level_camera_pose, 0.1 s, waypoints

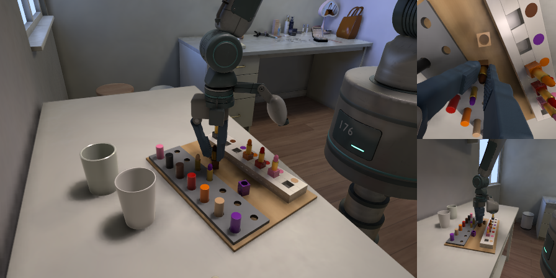R 32 369 573, 2 100 -1, 99 -2 -14, 12. Base. Camera 419, 1 50 87, 100 -3 0
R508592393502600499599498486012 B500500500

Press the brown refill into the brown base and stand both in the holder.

R512585397501600499600499495000
